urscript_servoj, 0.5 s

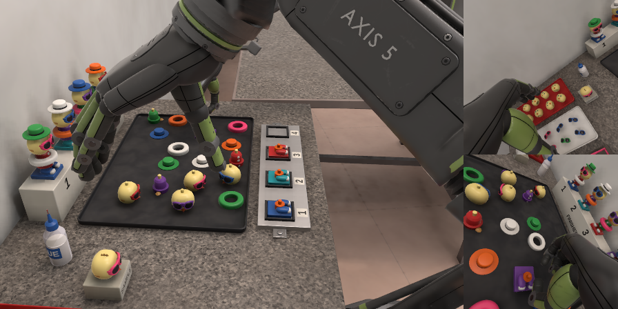R joints 91 55 -112 87 112 -35 -32, 539 -255 53, -1 0 -100, 64 77 0, 12, tips 17 28 107, 18 66 108, 7 44 74, -10 40 66, -21 39 59. L joints 88 64 -61 108 73 -89 40, 499 307 302, 0 0 -100, -100 0 0, 96, tips 15 12 123, 21 -106 124, 4 -106 125, -13 -107 122, -28 -104 102. Torso joints 403. Base. Camera 398 653 530, 7 -84 -54, -100 -8 0
servoj([1.5845, 0.9598, -1.9559, 1.5101, 1.9533, -0.6115, -0.5565]) # right
rq_move(222) # right
set_thumb([0.017, 0.028, 0.107]) # right
set_index([0.018, 0.066, 0.108]) # right
set_middle([0.007, 0.044, 0.074]) # right
set_ring([-0.010, 0.040, 0.066]) # right
set_little([-0.021, 0.039, 0.059]) # right
servoj([1.5410, 1.1140, -1.0630, 1.8855, 1.2690, -1.5516, 0.7003]) # left
rq_move(0) # left
set_thumb([0.015, 0.012, 0.123]) # left
set_index([0.021, -0.106, 0.124]) # left
set_middle([0.004, -0.106, 0.125]) # left
set_ring([-0.013, -0.107, 0.122]) # left
set_little([-0.028, -0.104, 0.102]) # left
set_torso([0.403])
set_base([0.000, 0.000, 0.0000])

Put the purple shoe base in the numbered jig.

servoj([1.5237, 0.9471, -1.9494, 1.4894, 1.9435, -0.5662, -0.5772]) # right
set_thumb([0.017, 0.027, 0.107]) # right
set_middle([0.007, 0.044, 0.075]) # right
servoj([1.5413, 1.1136, -1.0631, 1.8844, 1.2691, -1.5516, 0.6997]) # left
set_base([0.000, 0.000, 0.0004])
